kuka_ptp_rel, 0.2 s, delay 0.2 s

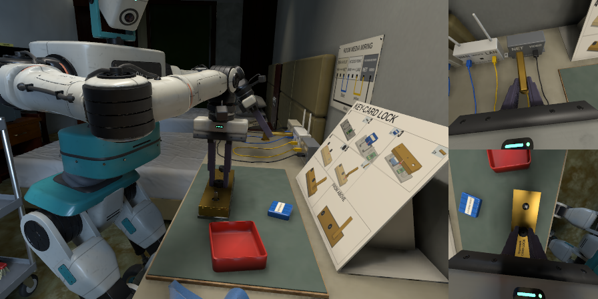R joints 87 17 -84 104 -91 96 164, 389 -19 59, 0 0 -100, -98 -21 0, 25. L joints 108 92 -104 135 -117 75 61, 435 401 104, 55 14 -82, 26 -97 0, 21. Torso joints 237. Base. Camera 609 -606 344, -32 90 -30, 94 35 4

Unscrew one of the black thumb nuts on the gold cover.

R: PTP_REL {A1 0.01, A2 -0.01, A3 -0.20, A4 0.01, A5 -0.10, A6 -0.16, A7 -23.31}
R: GRIP(15.2)
L: GRIP(11.5)
